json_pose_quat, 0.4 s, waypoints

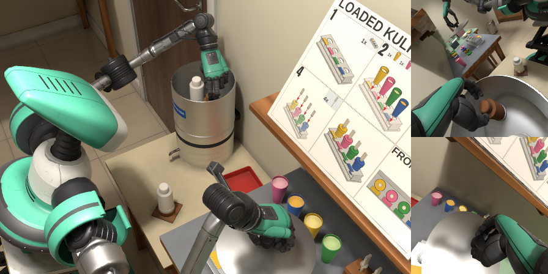R 456 -461 1025, 1 0 -100, 99 -16 1, 25, tips 15 26 124, 21 66 125, 4 66 125, -12 61 122, -28 63 109. L 634 130 913, 0 0 -100, 20 98 0, 40, tips 15 -19 124, 24 -74 125, 7 -74 125, -10 -40 66, -22 -39 60. Base. Camera 113 -866 1887, 31 61 -73, 88 -47 -2
{"right": {"position": [0.456, -0.461, 1.025], "rotation": [0.001, 0.762, 0.648, 0.002], "gripper": 0.025, "thumb": [0.015, 0.026, 0.124], "index": [0.021, 0.066, 0.125], "middle": [0.004, 0.066, 0.125], "ring": [-0.012, 0.061, 0.122], "little": [-0.028, 0.063, 0.109]}, "left": {"position": [0.634, 0.130, 0.913], "rotation": [0.002, 0.098, 0.995, 0.000], "gripper": 0.040, "thumb": [0.015, -0.019, 0.124], "index": [0.024, -0.074, 0.125], "middle": [0.007, -0.074, 0.125], "ring": [-0.010, -0.040, 0.066], "little": [-0.022, -0.039, 0.060]}, "base": [0.000, 0.000, 0.000]}

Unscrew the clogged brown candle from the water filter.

{"right": {"gripper": 0.010, "thumb": [0.016, 0.049, 0.117], "index": [0.020, 0.054, 0.121], "middle": [0.005, 0.056, 0.121]}, "left": {"position": [0.632, 0.132, 0.895], "rotation": [0.001, 0.094, 0.996, 0.000], "gripper": 0.010, "thumb": [0.016, -0.040, 0.121], "index": [0.023, -0.062, 0.124], "middle": [0.006, -0.063, 0.123], "ring": [-0.010, -0.040, 0.064], "little": [-0.021, -0.039, 0.058]}}
